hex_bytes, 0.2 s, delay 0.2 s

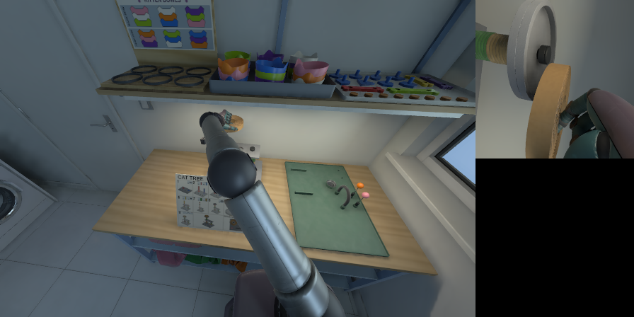R -24 450 722, 71 58 40, -47 -4 88, 24, tips 15 20 124, 15 72 125, 7 45 63, -10 43 56, -22 41 51. Base. Camera 864, 0 69 73, 100 0 0

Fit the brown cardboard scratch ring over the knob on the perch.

87B8E98427868097B3E89800800800800800800800800800800800800800800800800800800
